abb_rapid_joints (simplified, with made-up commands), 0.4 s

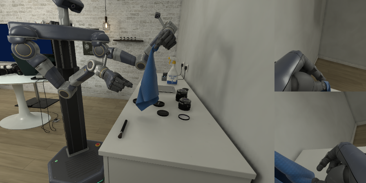R joints -79 37 39 94 -47 -53 94, 524 171 175, 54 74 -39, 81 -59 0, 7, tips 15 31 124, 15 63 125, 6 44 74, -10 40 66, -21 39 59. L joints 50 79 -34 64 100 -86 11, 577 273 351, -2 -76 -65, -96 21 -21, 0, tips 15 -41 126, 17 -54 126, 7 -45 63, -10 -42 56, -22 -42 51. Torso joints 548. Camera 1041 -164 346, -77 56 -31, 58 81 3
T_ROB_R: MoveAbsJ [-78.9,37.0,38.7,94.4,-46.9,-52.5,94.1], v10, fine, tool0;
T_ROB_R: g_MoveTo 6.9;
T_ROB_R: Set_thumb [15.1,31.3,124.0];
T_ROB_R: Set_index [15.4,62.6,125.2];
T_ROB_R: Set_middle [6.5,43.8,73.8];
T_ROB_R: Set_ring [-9.7,40.2,65.8];
T_ROB_R: Set_little [-21.2,38.8,59.2];
T_ROB_L: MoveAbsJ [50.4,79.4,-33.9,64.4,100.3,-85.8,11.0], v10, fine, tool0;
T_ROB_L: g_MoveTo 0.0;
T_ROB_L: Set_thumb [15.1,-40.9,125.7];
T_ROB_L: Set_index [16.5,-53.9,126.3];
T_ROB_L: Set_middle [6.6,-45.0,62.8];
T_ROB_L: Set_ring [-10.1,-42.5,56.1];
T_ROB_L: Set_little [-21.9,-42.0,50.8];
Set_torso [548.0];

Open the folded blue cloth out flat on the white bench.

T_ROB_R: MoveAbsJ [-82.4,51.8,33.6,74.5,-79.8,-65.6,121.1], v200, fine, tool0;
T_ROB_R: g_MoveTo 10.1;
T_ROB_R: Set_thumb [15.3,28.9,124.7];
T_ROB_R: Set_index [15.0,64.1,125.8];
T_ROB_R: Set_middle [6.4,43.7,73.2];
T_ROB_R: Set_ring [-9.6,40.4,65.7];
T_ROB_R: Set_little [-21.2,39.3,59.3];
T_ROB_L: MoveAbsJ [50.3,79.4,-33.9,64.4,100.3,-85.7,11.1], v10, fine, tool0;
T_ROB_L: Set_thumb [17.2,-68.0,114.7];
T_ROB_L: Set_index [21.1,-27.5,114.2];
T_ROB_L: Set_middle [6.6,-44.5,63.1];
T_ROB_L: Set_ring [-10.1,-42.1,56.1];
T_ROB_L: Set_little [-21.3,-41.3,51.1];
